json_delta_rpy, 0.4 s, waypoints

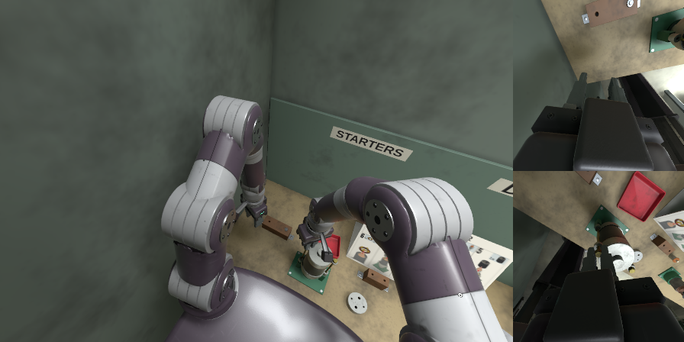R 337 19 237, 0 0 -100, 72 -69 0, 12. L 337 231 222, -1 0 -100, -43 -90 0, 42. Base. Camera 11 39 927, 57 32 -75, 48 -88 0

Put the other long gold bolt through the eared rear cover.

{"right": {"position": {"x": -0.3, "y": -0.2, "z": -13.0}, "rotation": {"roll": 0.1, "pitch": -0.2, "yaw": 0.0}, "grip": 0.00}, "base": {"forward": 0.1, "left": 0.0, "turn_left": 0.0}}
